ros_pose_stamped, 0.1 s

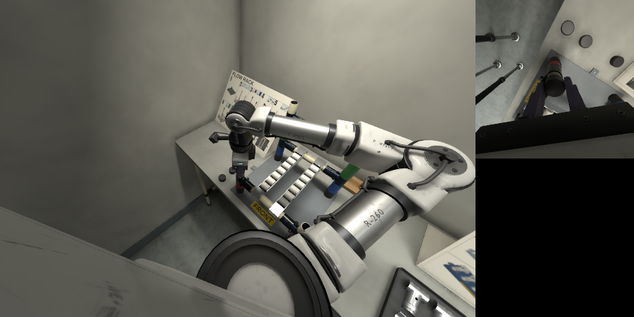R 565 112 157, 1 0 -100, 97 25 1, 33. Base. Camera 242 22 621, 61 19 -77, 29 -96 0
pose: {position: {x: 0.5650, y: 0.1116, z: 0.1570}, orientation: {x: 0.613, y: 0.790, z: 0.002, w: 0.003}}
gripper: {position: 0.0331}
base: {forward: 0.0000, left: 0.0000, turn_left: 0.000}

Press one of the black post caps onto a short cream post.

pose: {position: {x: 0.5641, y: 0.1113, z: 0.1450}, orientation: {x: 0.612, y: 0.791, z: -0.001, w: 0.001}}
gripper: {position: 0.0219}
